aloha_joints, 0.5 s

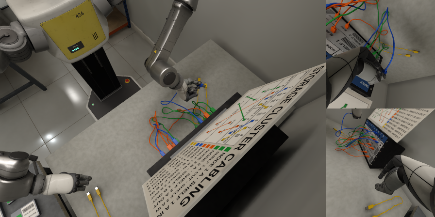R joints 70 89 -82 111 121 -23 -30, 621 -348 192, 13 21 -97, 66 71 25, 8, tips 16 34 134, 17 68 135, 7 47 80, -11 43 71. L joints 111 50 -118 117 75 -80 0, 632 269 263, 22 92 -33, -32 38 87, 0, tips 17 -39 134, 17 -61 135, 7 -48 68, -11 -47 60. Torso joints 694. Base. Camera 829 -98 941, -29 24 -93, 65 76 -1
[1.937, 0.873, -2.058, 2.043, 1.300, -1.395, -0.002, 0.00, 0.017, -0.039, 0.134, 0.017, -0.061, 0.135, 0.007, -0.048, 0.068, -0.011, -0.047, 0.060, 1.218, 1.554, -1.426, 1.943, 2.114, -0.403, -0.526, 0.07, 0.016, 0.034, 0.134, 0.017, 0.068, 0.135, 0.007, 0.047, 0.080, -0.011, 0.043, 0.071, 0.694, 0.000, 0.000, 0.000]

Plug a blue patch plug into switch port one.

[1.946, 0.676, -2.157, 1.987, 1.146, -1.434, -0.400, 0.00, 0.021, -0.067, 0.122, 0.022, -0.034, 0.123, 0.007, -0.049, 0.068, -0.011, -0.046, 0.060, 1.219, 1.554, -1.427, 1.944, 2.112, -0.401, -0.524, 0.08, 0.016, 0.034, 0.134, 0.017, 0.069, 0.136, 0.007, 0.048, 0.080, -0.011, 0.044, 0.070, 0.695, 0.000, 0.000, 0.000]
